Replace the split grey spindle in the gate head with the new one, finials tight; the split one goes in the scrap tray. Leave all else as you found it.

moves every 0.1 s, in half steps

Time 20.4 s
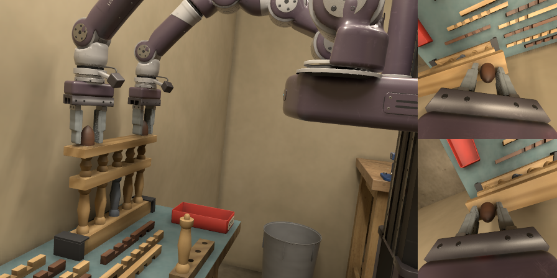C507 R456532508500600499445499417041e508430499 L435531446500600500420500439041e486431424

R502498497500624500500 L503498500502624501500
R504498498500626500500 L502498497500626500500
R503498500500622500500 L504498498500622500500
R503498500500624500500 L503498500500624500500
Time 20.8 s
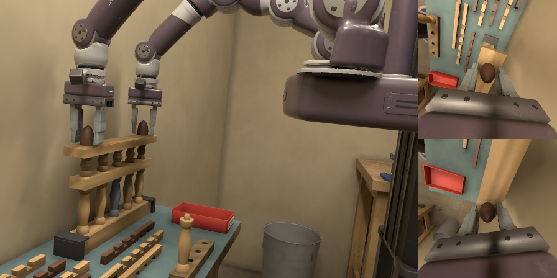C507 R456532508500600499400500493041e508430499 L435531446500600501403500526041e486431424

R503498500500622500500 L503498500500622500500
R503498500502622501500 L503498500500622500500
R503498500503608500460 L503498500502608501460
R501498498500522500500 L501498498502522501500
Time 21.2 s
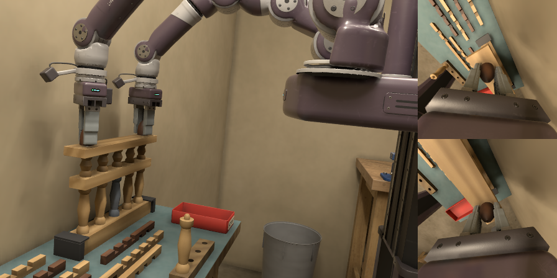C507 R456532508500600500424500565030e508430498 L435531446500600500449500586031e486431424

R501498498500432500500 L501498498500432500500
R501498498500386500500 L501498498500386500500
R501498498500376500500 L501498498500376500500
R501498498500376500500 L501498498498376499500
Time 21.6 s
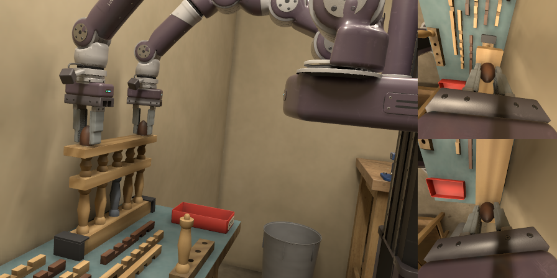C507 R456532508500600500400500491030e508430498 L435531446500600501403500524031e486431424

R503498500498376499500 L501498498498376499500
R504498498498376499500 L502498497498376499500
R504498498500376500500 L504498498498376499500
R504498498500376500500 L504498498498376499500
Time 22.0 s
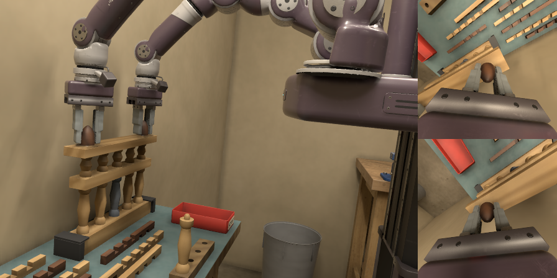C507 R456532508500600500445500416030e509430498 L435531446500600500421500439031e486431424

R504498498500376500500 L504498498500376500500
R504498498500376500500 L504498498500376500500
R503498500500376500500 L506498499500376500500
R503498500500378500500 L506498499500378500500
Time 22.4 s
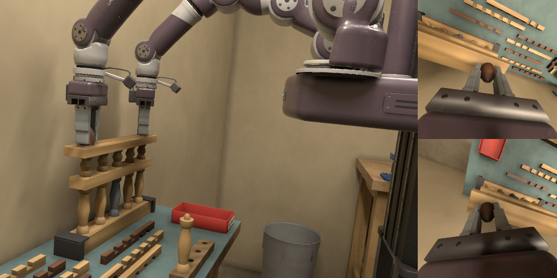C507 R456532508500600500532500405030e509430499 L435531446499600501499501400031e486431424

R503498500500378500500 L506498499498378499500
R503498500501376498500 L506498499500376497500
R503498500501376498500 L504498501500376500500
R503498500500376500500 L504498501500376500500
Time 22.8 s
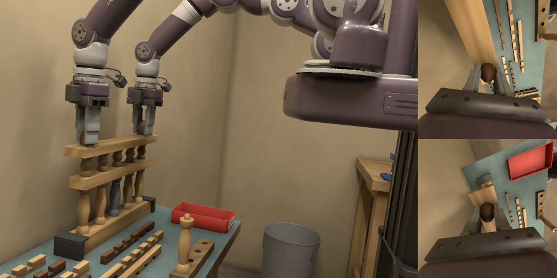C507 R456532508500600500594500466030e509430498 L435531446500600500578501437030e486431424

R503498500500378500500 L504498501500378500500
R503498500500378500500 L504498501500378500500
R503498500500392500511 L503498502500392500511
R503498500500476500500 L503498502500476500500
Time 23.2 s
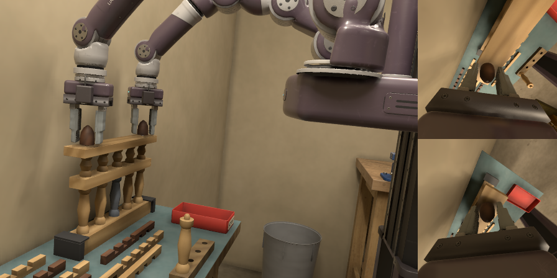C507 R456532508500600500591500541041e509430498 L435531446500600500600500509041e486431424

R503498500500566500500 L502498501500566500500
R503498500500614500500 L503498500500614500500
R503496500500624500500 L504498498501624498500
R501496498500622500500 L504498498501622498500
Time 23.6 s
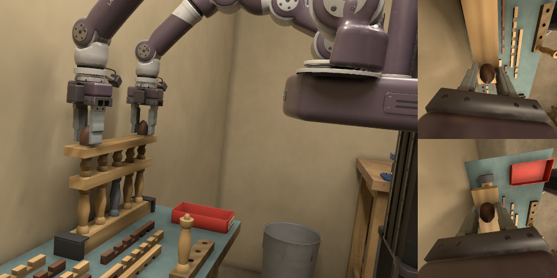C507 R456532508500600500593500464041e509430499 L435531446500600500577500436041e486431424

R501498498500624500500 L501498498502624501500
R503500500500624500500 L501498498502624501500
R503498500500624500500 L503498500500622500500
R503498500500624500500 L503498500500624500500
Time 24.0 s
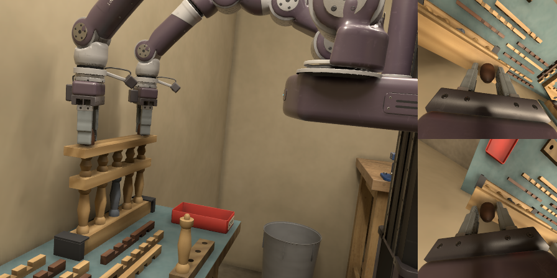C507 R456532508500600500540500408041e509430498 L435531446500600501508501400041e486431424

R503498500500622500500 L503498500500624500500
R503498500500624500500 L501498498502624501500
R503498500500622500500 L503498500502622501500
R504498498500622500500 L503498500500622500500
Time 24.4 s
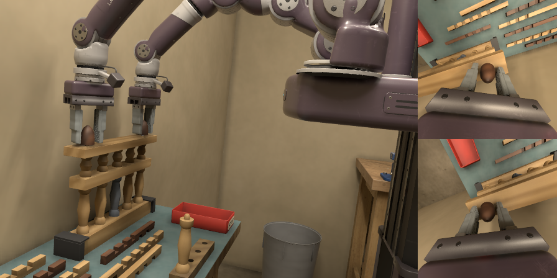C507 R456532508500600500444500417041e509430499 L435531446500600501420500440041e486431424

R504498498500624500500 L503498500500624500500
R503498500500624500500 L501498498500624500500
R503498500500624500500 L501498498502624501500
R501498498500624500500 L503498500502622501500
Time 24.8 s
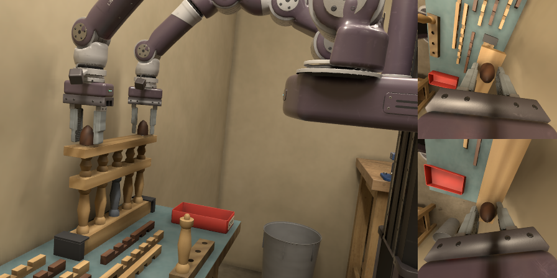C507 R456532508500600499400500493041e509430499 L435531446500600501403500526041e486431424

R501498498502622501500 L503498500500622500500
R503498500502622501500 L503498500500622500500
R503498500500606500460 L503498500502606501460
R503498500500522500500 L503498500502524501500
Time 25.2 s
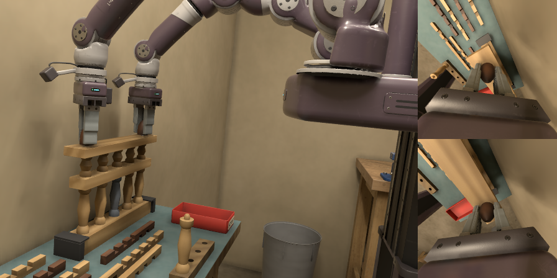C507 R456532508500600499424501565031e509430499 L435531446500600501449500586030e486431424

R503498500500432500500 L501498498500432500500
R503498500500386500500 L501498498500386500500
R503498500500378500500 L501498498499378502500
R503498500500378500500 L501498498498376499500
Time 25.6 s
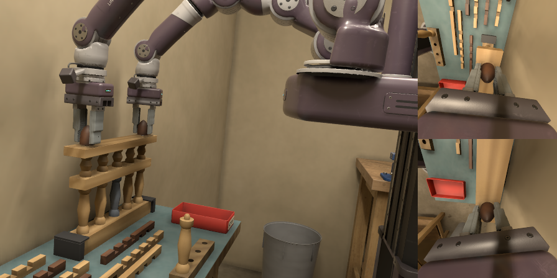C507 R456532508500600500400500491031e509430498 L435531446500600501403500524030e486431424

R503498500500376500500 L501498498498376499500
R503498500498376499500 L504498498498378499500
R503498500498378499500 L504498498498378499500
R503498500500378500500 L504496498498378499500
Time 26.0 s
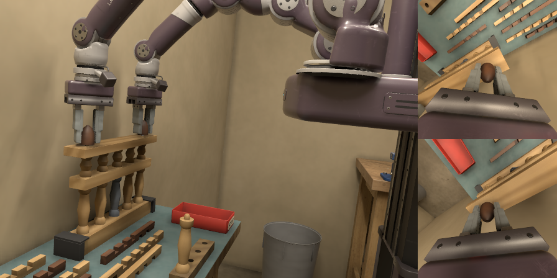C507 R456532508500600500445500416031e509430499 L435531446500600501421500439030e486431424

R503498500500376500500 L504496498498376499500
R503498500500378500500 L504496498498376499500
R503498500500378500500 L506496499498376499500
R503498500500376500500e497508500 L506496499500376500500e493498502
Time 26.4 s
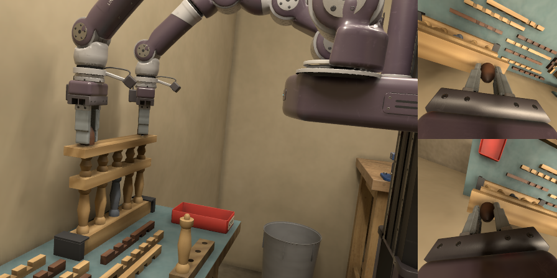C507 R456532508500600500532500405031e509430498 L435531446500600500500500400030e486431424

R503498500500376500500 L504496501500378500500
R503498500498378499500 L504496501498378499500
R503498500498378499500 L504496501500378500500
R503498500498378499500 L504496501500378500500
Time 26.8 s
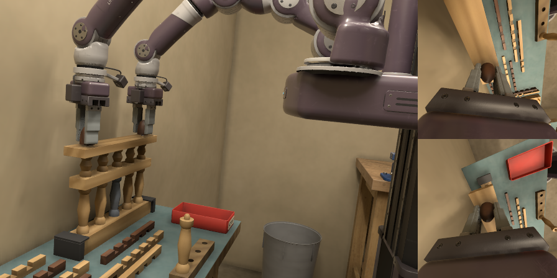C507 R456532508500600500594500466031e509430498 L435530446499600500578501437030e486430424

R503498500498376499500 L504496501500376497500
R503498500500376500500 L504496501500376500500
R503498500500386500500 L503496502500386500500
R503498500500428500500 L503498502500428500500
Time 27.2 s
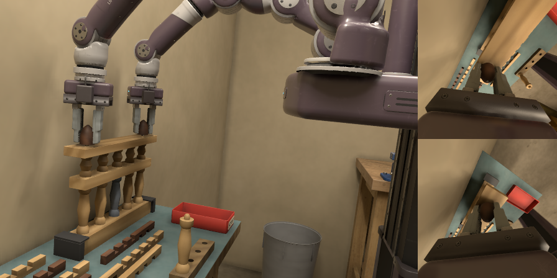C507 R456531508500600500588500547031e509430498 L435530446500600501599500515030e486430424

hold
R503498500500494500500
L503498502500500500500
hold
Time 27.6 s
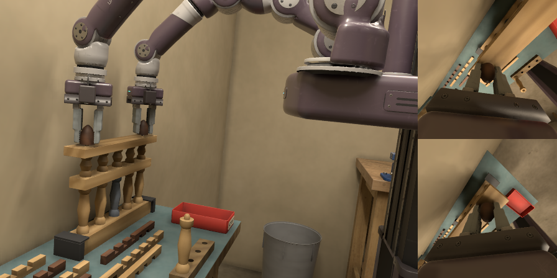C507 R456531508500600500586500552031e509430498 L435530446499600500598500521030e486430424

hold
L503498500500500500500
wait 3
R503498500500548500511 L502498501500548500511
R503498500500594500500 L502498501501596498500
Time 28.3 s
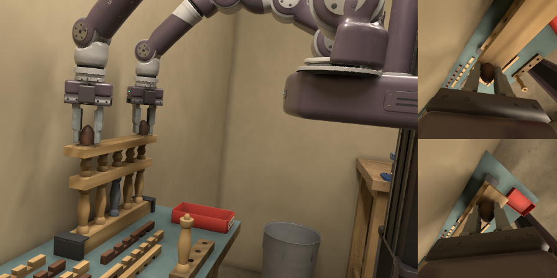C507 R456531508500600500591500541042e509430498 L435530446499600500600500509041e486430424

R503498500500614500500 L503498500501616498500
R503498500500616500500 L503498500500616500500
R503498500500616500500 L503496500502616501500
R501498498500616500500 L503496500502616501500
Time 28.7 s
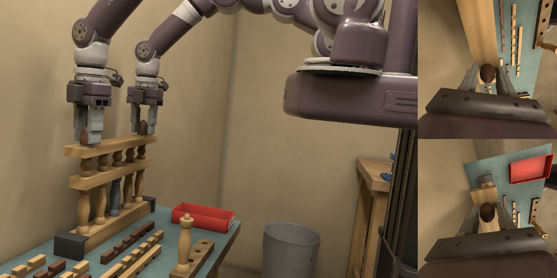C507 R456532508500600499591500459042e509430499 L435530446500600501573500431041e486431424

R501498498500616500500 L501498498500616500500
R503498500500616500500 L501500498500616500500
R503498500500616500500 L503500500500616500500
R503498500500616500500 L504498498502614501500
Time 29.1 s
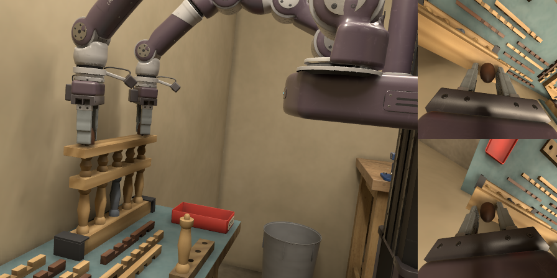C507 R456532508500600499530499405042e509431499 L435530446500600500497500400041e486431424

R503498500500616500500 L504498498502616501500
R503498500500616500500 L503498500500616500500
R501498498500616500500 L503498500500616500500
R501498498501616498500 L501498498500616500500
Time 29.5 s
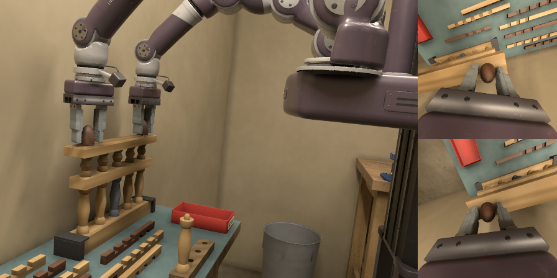C507 R456531508500600499448499414042e509431499 L435530446500600501423500436041e486431424

R503498500501616498500 L501498498500616500500
R503498500502614501500 L503498500500614500500
R504498498502616501500 L503498500502616501500
R504498498500616500500 L503498500502616501500
